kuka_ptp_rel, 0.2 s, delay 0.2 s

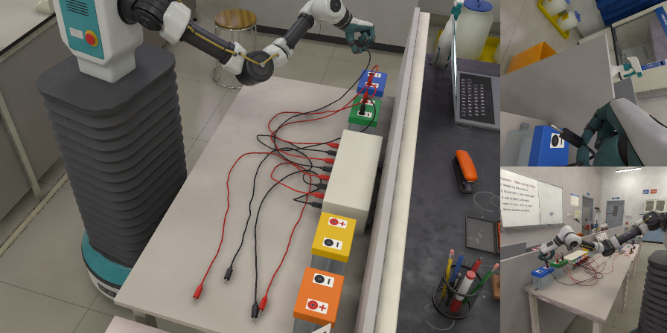R joints 32 45 79 10 -72 0, 515 -646 197, -10 -48 -87, 95 -31 7, 0, tips 17 36 106, 19 54 108, 6 44 66, -10 41 60, -21 40 54. Torso joints 333. Base. Camera -954 -1051 1019, 64 37 -67, 50 -87 0

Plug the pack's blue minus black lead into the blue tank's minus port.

PTP_REL {A1 -0.25, A2 -0.92, A3 -0.83, A4 -3.12, A5 2.07, A6 -0.90}
GRIP(0.1)
